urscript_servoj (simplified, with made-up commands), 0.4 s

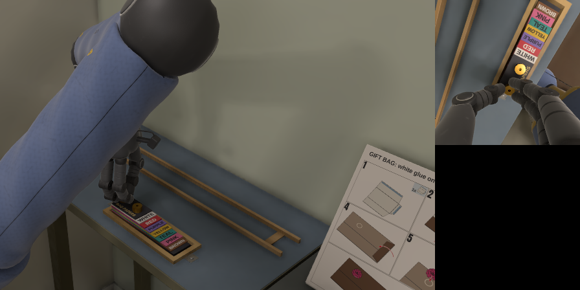R joints 145 21 -112 131 -55 38 -15, 484 5 55, 1 -1 -100, -79 -61 0, 9, tips 0 -16 176, 15 11 177, -15 19 179. Torso joints 386. Base. Camera 90 -1007 775, 46 74 -48, 86 -51 4
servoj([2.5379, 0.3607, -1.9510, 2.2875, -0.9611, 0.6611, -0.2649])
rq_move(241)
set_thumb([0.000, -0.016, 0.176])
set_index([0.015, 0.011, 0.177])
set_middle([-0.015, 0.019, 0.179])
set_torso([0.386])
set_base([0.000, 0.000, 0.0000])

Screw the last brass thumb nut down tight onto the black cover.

servoj([2.5080, 0.3803, -1.9125, 2.2921, -1.0044, 0.6553, 0.5194])
rq_move(255)
set_thumb([0.000, -0.011, 0.175])
set_index([0.015, 0.010, 0.177])
set_middle([-0.015, 0.012, 0.176])
set_torso([0.385])
set_base([0.000, 0.000, 0.0002])
